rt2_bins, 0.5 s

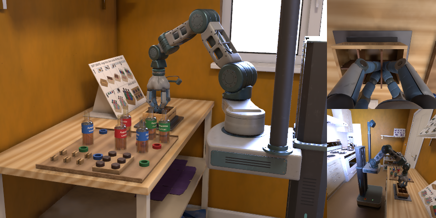R 489 -340 878, 0 0 -100, 69 72 0, 6, tips 0 -12 157, 12 0 157, 0 12 157, -13 0 156. Base. Camera -69 1365 1331, 29 -93 -25, -95 -30 1

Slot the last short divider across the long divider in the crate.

0 128 128 118 128 130 130 255 127 129 127 128 128 127 128 128 128 129 129 128 128 128 128
